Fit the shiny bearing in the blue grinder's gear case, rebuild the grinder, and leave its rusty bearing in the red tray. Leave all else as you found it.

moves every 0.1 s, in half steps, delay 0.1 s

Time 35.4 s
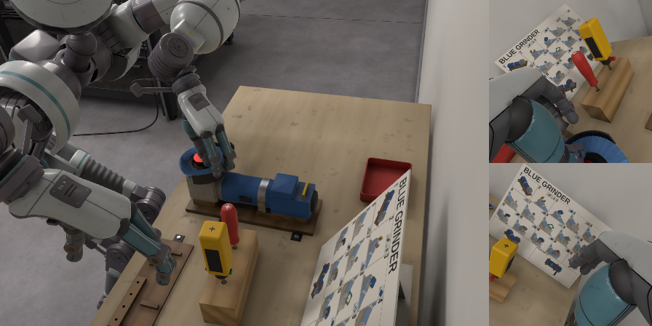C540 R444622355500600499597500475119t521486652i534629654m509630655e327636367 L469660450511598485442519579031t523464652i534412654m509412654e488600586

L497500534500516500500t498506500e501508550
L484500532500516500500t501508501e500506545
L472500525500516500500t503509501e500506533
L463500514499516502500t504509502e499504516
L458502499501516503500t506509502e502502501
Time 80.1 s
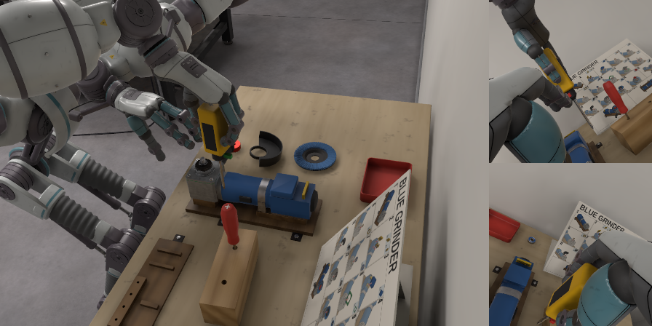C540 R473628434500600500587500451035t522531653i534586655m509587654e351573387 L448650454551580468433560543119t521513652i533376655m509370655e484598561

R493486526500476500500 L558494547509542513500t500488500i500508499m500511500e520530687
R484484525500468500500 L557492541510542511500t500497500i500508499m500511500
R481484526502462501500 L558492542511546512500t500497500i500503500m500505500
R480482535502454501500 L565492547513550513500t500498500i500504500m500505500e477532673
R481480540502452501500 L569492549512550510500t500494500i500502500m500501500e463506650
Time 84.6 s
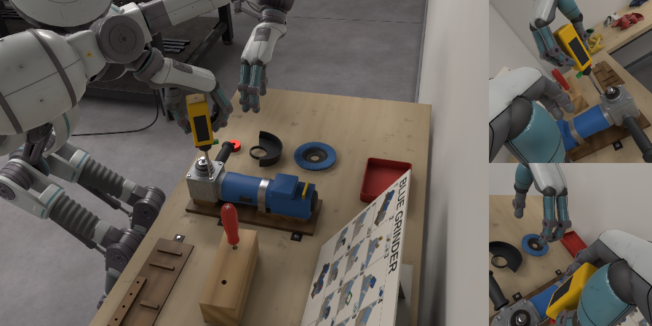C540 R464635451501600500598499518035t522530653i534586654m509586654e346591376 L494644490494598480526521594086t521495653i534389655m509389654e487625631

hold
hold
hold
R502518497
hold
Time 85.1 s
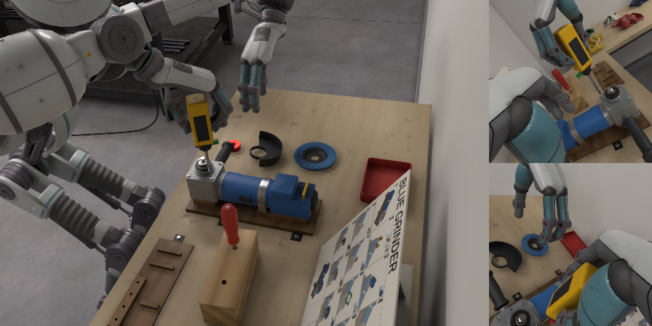C540 R464635451501600500598499518035t522530653i534586654m509586654e346591376 L494644490494598480526521594086t521495653i534389655m509389654e487625631

hold
hold
hold
R499516497
R499514497
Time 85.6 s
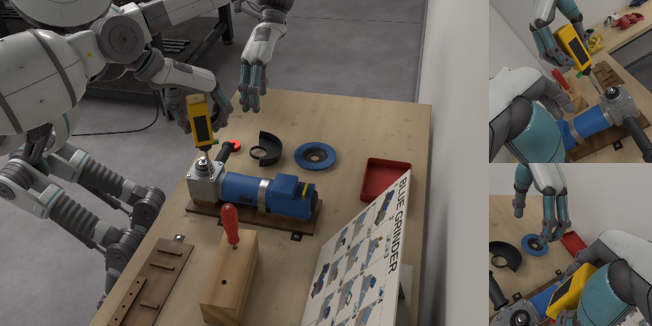C540 R464635451501600500598499518035t522530653i534586654m509586654e346591376 L494644490494598480526521594086t521495653i534389655m509389654e487625631

R501500498
R500484500
R500478500
R497480501
R483490501
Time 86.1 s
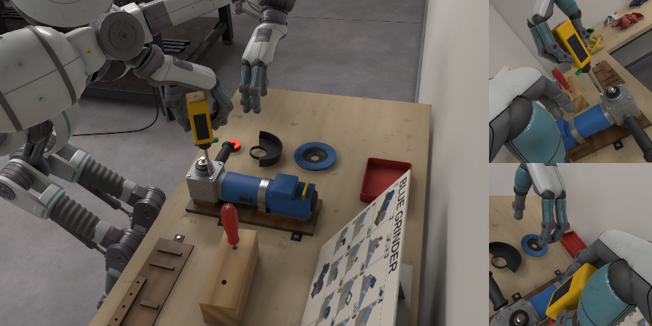C540 R464632451500600500598500518035t522530653i534586654m509586654e346590377 L495644490494598480526521594086t521495653i534389655m509389654e487625631

R466498502
R453502506
R451500514
R455498521
R465498525e491512496
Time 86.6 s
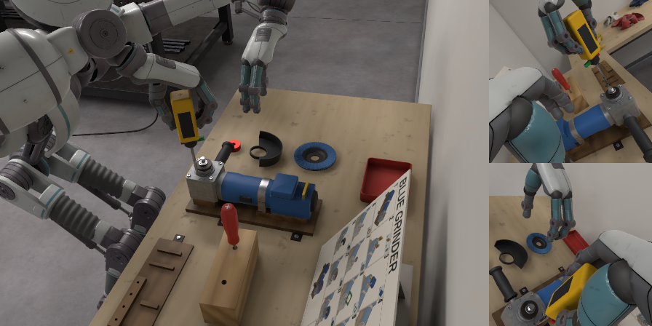C540 R455632452501600500598499518035t522530653i534586654m509586654e340595375 L494644490494598480526521594086t521495653i534389655m509389654e487625631

R482500517e498508496
hold
R500498500
hold
hold
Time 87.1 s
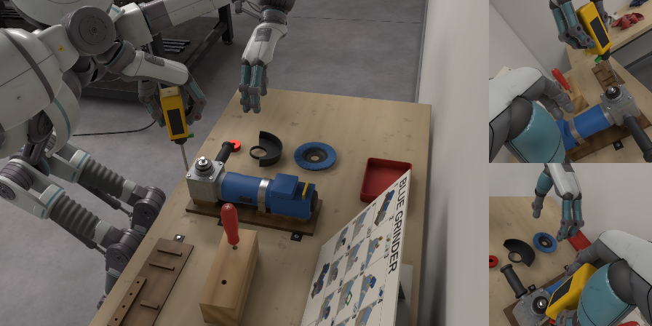C540 R450632456500600500598500518035t522530653i534586654m509586654e339597375 L495644490494598480526521594086t521495653i534389655m509389654e487625631

hold
R503508499
R503518499
R500518500
R500514500
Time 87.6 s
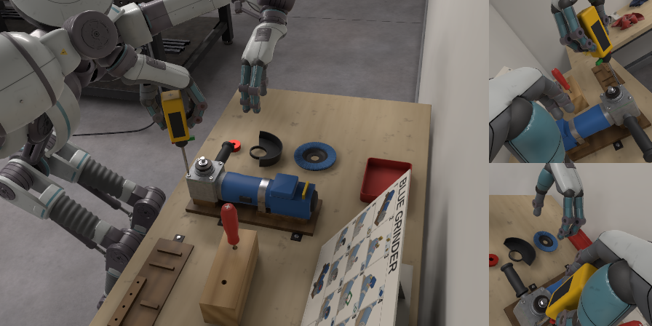C540 R451634456500600500598500518035t522530653i534586654m509586654e339597374 L495644490494598480526521594086t521495653i534389655m509389654e487625631

R499514502i497477493
R499518502
hold
R502518497
hold
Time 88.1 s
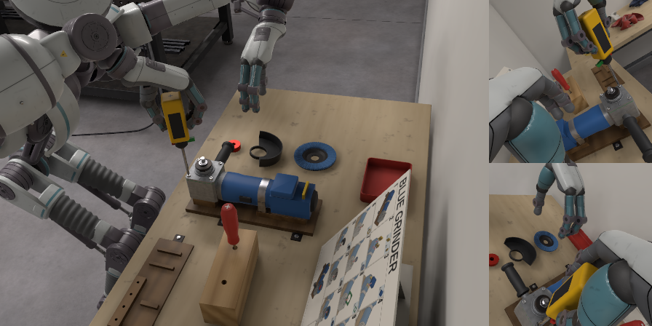C540 R450635456501600500598499518035t522530653i534586654m509586654e339598374 L494644490494598480526521594086t521495653i534389655m509389654e487625631

hold
hold
hold
hold
R501518498
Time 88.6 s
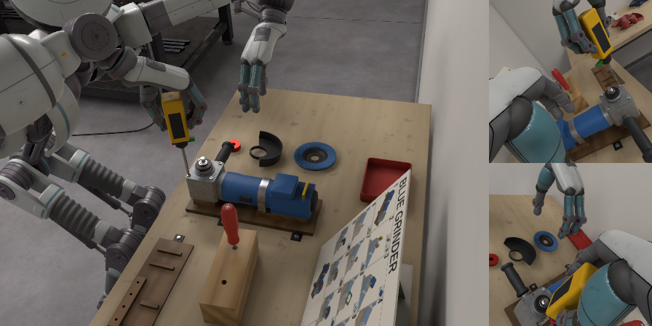C540 R451635456501600500598499518035t522531653i534586654m509586654e339598374 L494644490494598480526521594086t521495653i534389655m509389654e487625631

hold
hold
hold
hold
hold
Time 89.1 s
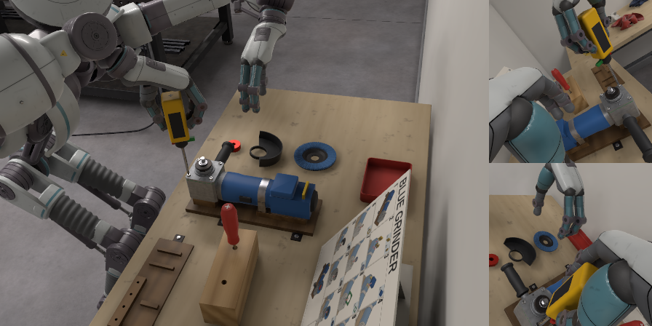C540 R451635456501600500598499518035t522531653i534586654m509586654e339597374 L494644490494598480526521594086t521495653i534389655m509389654e487625631

R499518497
hold
hold
hold
hold
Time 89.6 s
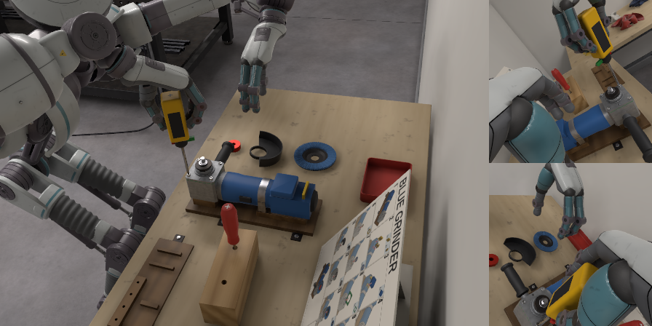C540 R450634456501600500598499518035t522531653i534586654m509586654e339598374 L494644490494598480526521594086t521495653i534389655m509389654e487625631

hold
hold
R501518498
hold
R501516498
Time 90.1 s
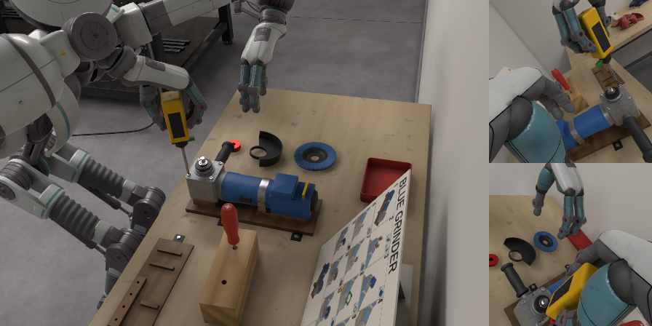C540 R450635456501600500598499518035t522531653i534586654m509586654e339598374 L494644490494598480526521594086t521495653i534389655m509389654e487625631

hold
hold
R501514498
R501500498
R500484500
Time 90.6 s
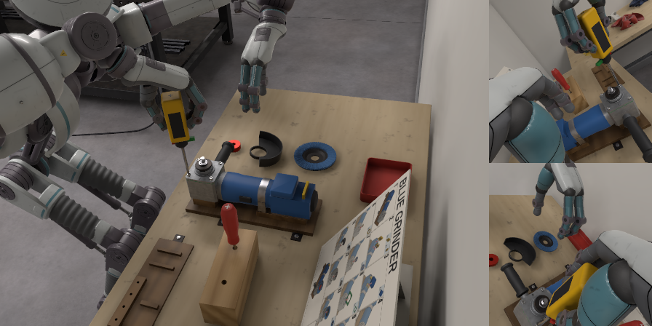C540 R451634456501600500598499518035t522530653i534586654m509586654e339597374 L494644490494598480526521594086t521495653i534389655m509389654e487625631

R500478500
R498480503
R498490518
R501498532
R509502546
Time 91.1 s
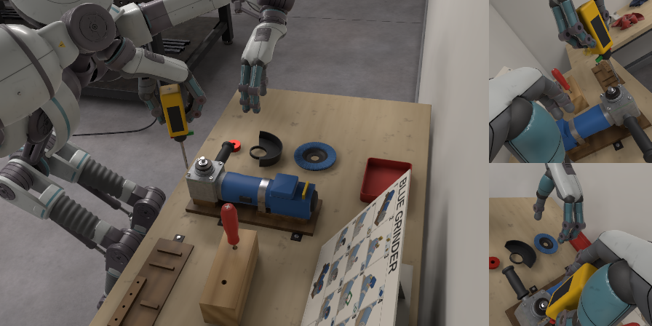C540 R450631458500600500598500518035t522530653i534586654m509586654e340594375 L494644490494598480526521594086t521495653i534389655m509389654e487625631

R515500550
R521500545
R523500534
R514498519
R504498505
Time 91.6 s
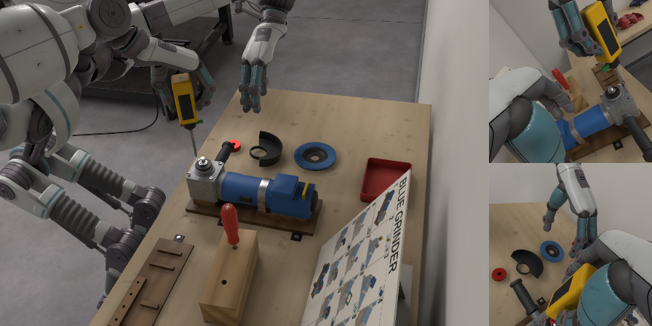C540 R455632469500600500598500518035t522531653i534586654m509586654e347581382 L495644490494598480526521594086t521495653i534389655m509389654e487625631

hold
L498500499
R500500500
R500508500
R500516500
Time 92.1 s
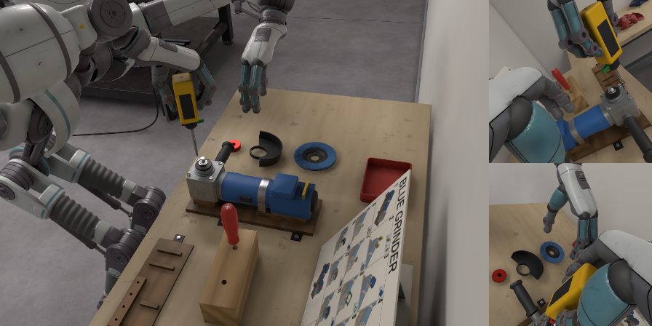C540 R455632469500600500598500518035t522531653i534586654m509586654e347581382 L494644490494598480526521594086t521495653i534389655m509389654e487625631

R498518499
R498516499
R500514500
R500520500
hold
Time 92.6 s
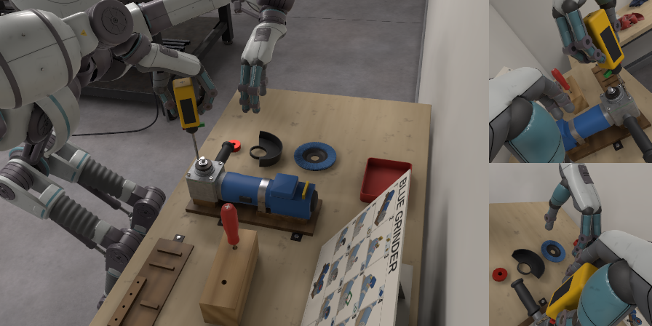C540 R455635470501600501598499518035t522531653i534586654m509586654e347582381 L494644490494598480526521594086t521495653i534389655m509389654e487625631

hold
hold
hold
hold
hold
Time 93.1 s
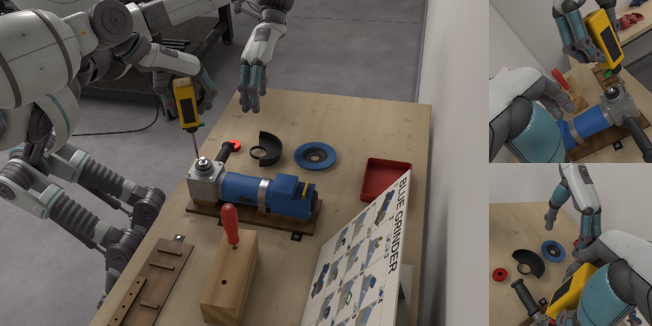C540 R455635470501600501598499518035t522531653i534586654m509586654e347582381 L494644490494598480526521594086t521495653i534389655m509389654e487625631

hold
hold
hold
R501520498
hold
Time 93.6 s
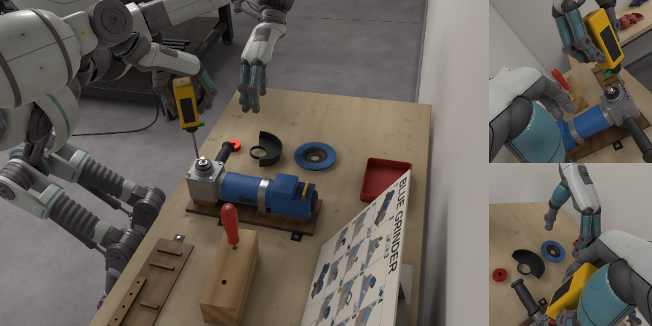C540 R455635470501600501598499518035t522531653i534586654m509586654e347582381 L494644490494598480526521594086t521495653i534389655m509389654e487625631

hold
R500520496
hold
hold
R501520498
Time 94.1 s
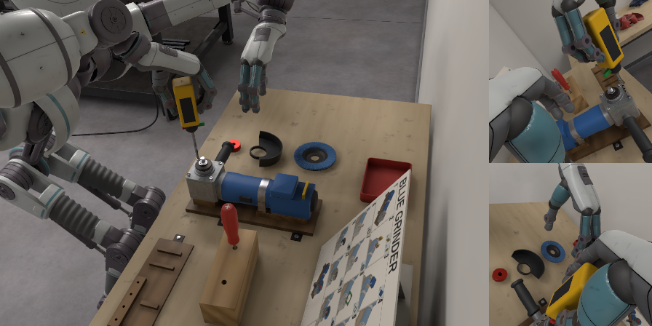C540 R455635470501600500598499518035t522531653i534586654m509586654e347582382 L494644490494598480526521594086t521495653i534389655m509389654e487625631

hold
R501520498
hold
hold
hold
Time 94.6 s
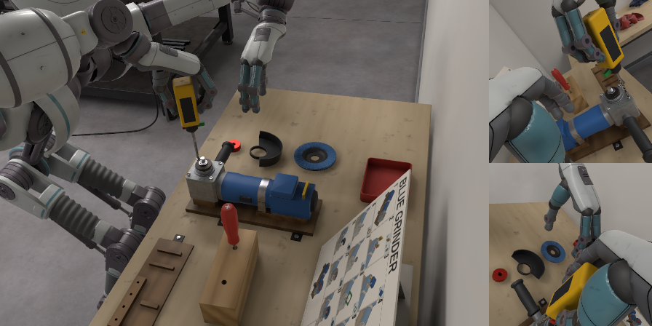C540 R455635470501600500598499518035t522531653i534586654m509586654e347581382 L494644490494598480526521594086t521495653i534389655m509389654e487625631

hold
R499518497
hold
hold
R501514498
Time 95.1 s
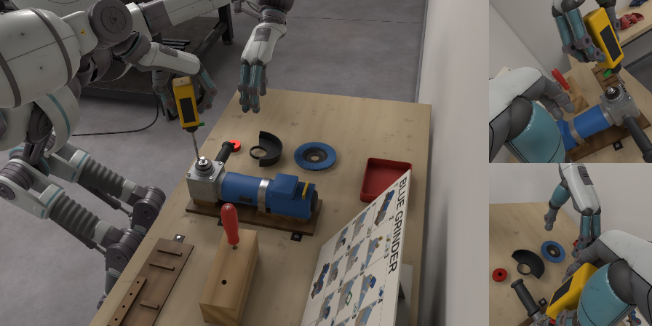C540 R455635470501600500598499518035t522531653i534586654m509586654e347582382 L494644490494598480526521594086t521495653i534389655m509389654e487625631

R501500498
R501486498
R501480498e501502498
R502480501e503500499
R516490501
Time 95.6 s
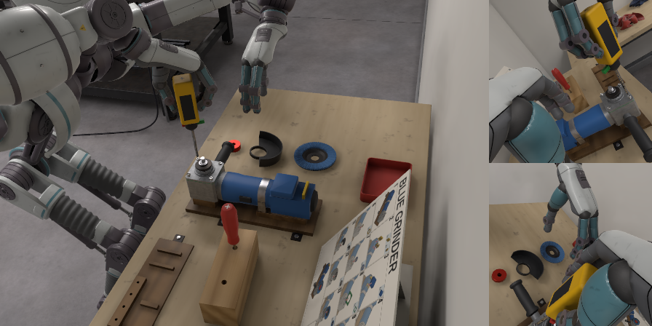C540 R455632469500600500598500518035t522530653i534586654m509586654e347581382 L495644490494598480526521594086t521495653i534389655m509389654e487625631

R532498499
R545502493
R552500486
R546498477
R534498477
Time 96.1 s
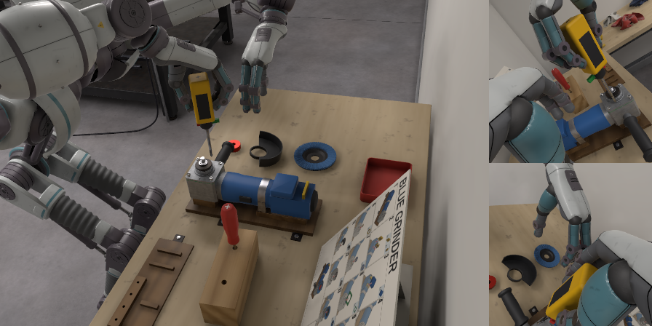C540 R466632467500600500598500518035t522531653i534586654m509586654e353578384 L495644490494598480526521594086t521495653i534389655m509389654e487625631

R517498485
hold
hold
hold
R499506502
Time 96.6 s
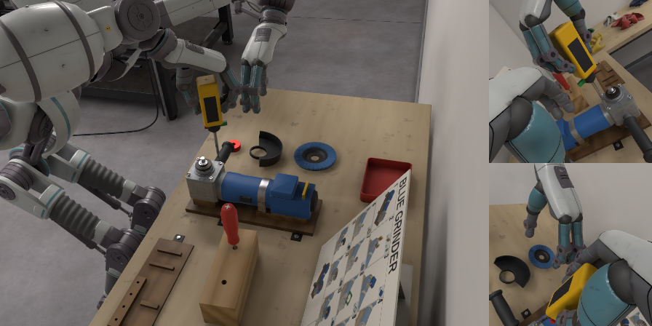C540 R469632465500600500598500518035t522530653i534586654m509586654e355578384 L494644490494598480526521594086t521495653i534389655m509389654e487625631

R499514502
R500516500
R500512500
R500510500
R500510500
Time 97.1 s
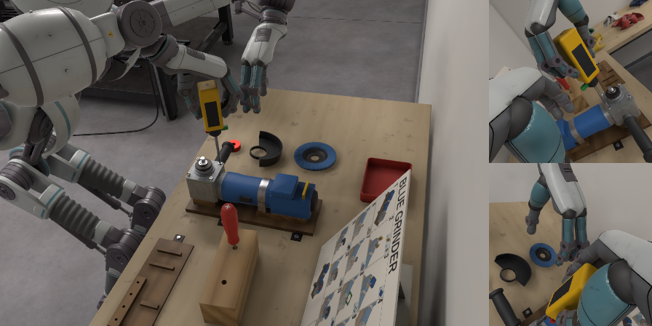C540 R469635465500600500598499518035t522531653i534586654m509586654e355579383 L495644490494598480526521594086t521495653i534389655m509389654e487625631

R500516500
R500520500
hold
R501520498
hold
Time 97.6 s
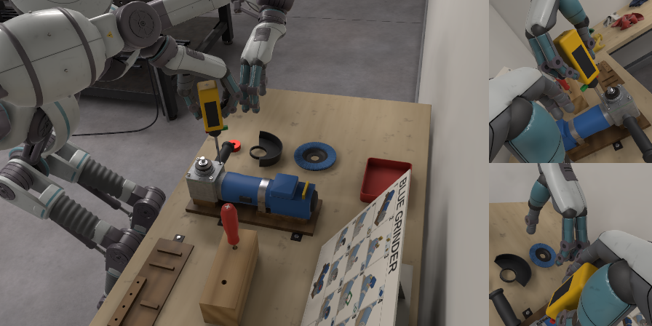C540 R469635465501600500598499518035t522531653i534586654m509586654e356579383 L494644490494598480526521594086t521495653i534389655m509389654e487625631

hold
hold
hold
hold
R501518498
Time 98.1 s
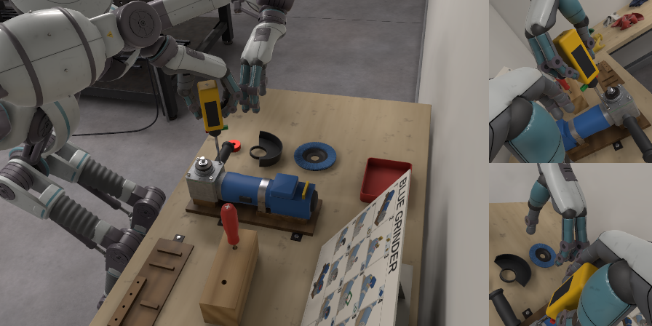C540 R469635465501600500598499518035t522531653i534586654m509586654e356579383 L494644490494598480526521594086t521495653i534389655m509389654e487625631

hold
hold
hold
hold
hold
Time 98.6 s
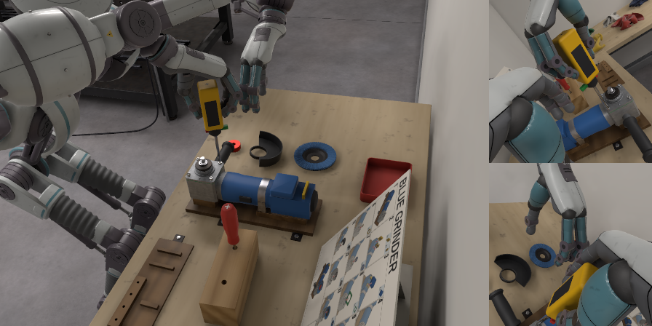C540 R469635465501600500598499518035t522531653i534586654m509586654e356579383 L494644490494598480526521594086t521495653i534389655m509389654e487625631

R501518498
hold
hold
hold
hold
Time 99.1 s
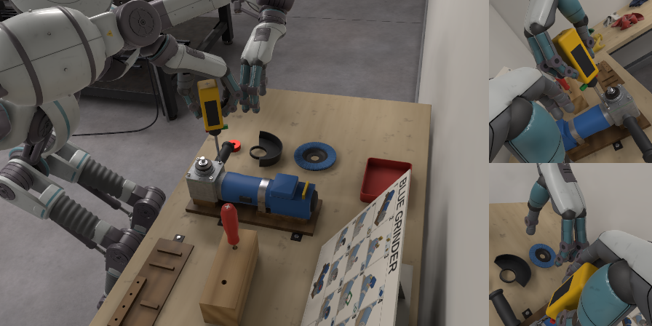C540 R469635465501600500598499518035t522531653i534586654m509586654e356579383 L494644490494598480526521594086t521495653i534389655m509389654e487625631

hold
hold
hold
hold
R501518498
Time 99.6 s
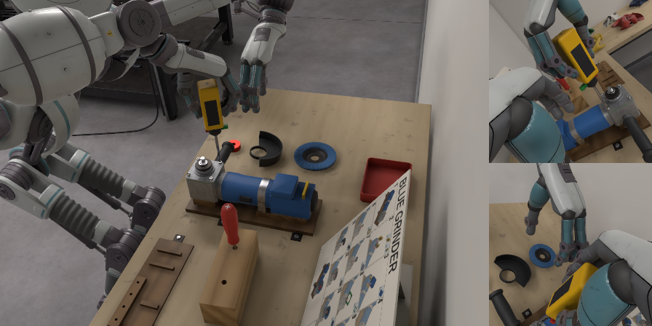C540 R469635465501600500598499518035t522531653i534586654m509586654e356579383 L494644490494598480526521594086t521495653i534389655m509389654e487625631

hold
hold
R499516497
R498502499
R500486500
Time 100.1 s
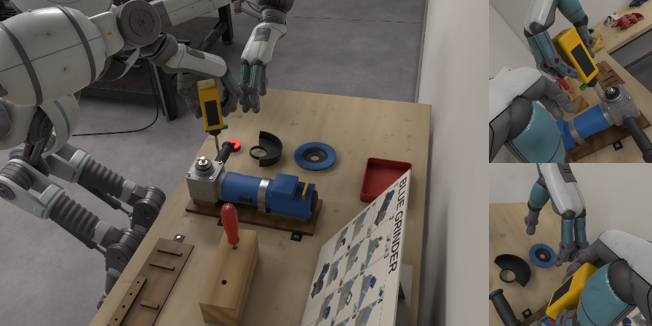C540 R469635465501600500598499518035t522530653i534586654m509586654e355579383 L494644490494598480526521594086t521495653i534389655m509389654e487625631

R502480501
R500480500
hold
hold
hold
